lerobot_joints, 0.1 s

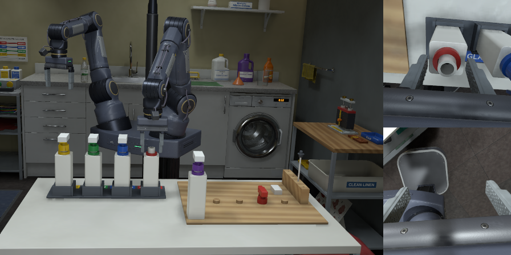R joints -2 -10 6 111 -19 82 11, 307 -260 356, 0 0 -100, 0 -100 0, 110. L joints -28 28 -40 107 -3 48 22, 431 262 182, 0 0 -100, 49 -87 0, 55. Torso joints 578. Base. Camera 1867 1034 635, -90 -38 -22, -40 91 5
{"right_j1.pos": -2.0, "right_j2.pos": -9.9, "right_j3.pos": 5.8, "right_j4.pos": 110.8, "right_j5.pos": -19.0, "right_j6.pos": 82.3, "right_j7.pos": 10.9, "right_grip.pos": 100, "left_j1.pos": -27.7, "left_j2.pos": 27.9, "left_j3.pos": -40.5, "left_j4.pos": 107.1, "left_j5.pos": -2.5, "left_j6.pos": 47.8, "left_j7.pos": 22.3, "left_grip.pos": 50, "t1.pos": 578.3, "forward.pos": 0.0, "left.pos": 0.0, "turn_left.pos": 0.0}

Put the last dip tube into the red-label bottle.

{"right_j1.pos": -2.0, "right_j2.pos": -9.9, "right_j3.pos": 5.8, "right_j4.pos": 110.8, "right_j5.pos": -19.0, "right_j6.pos": 82.4, "right_j7.pos": 10.9, "right_grip.pos": 100, "left_j1.pos": -29.6, "left_j2.pos": 24.6, "left_j3.pos": -41.8, "left_j4.pos": 106.0, "left_j5.pos": -4.4, "left_j6.pos": 52.0, "left_j7.pos": 23.0, "left_grip.pos": 27, "t1.pos": 578.4, "forward.pos": -0.1, "left.pos": 0.2, "turn_left.pos": 0.0}
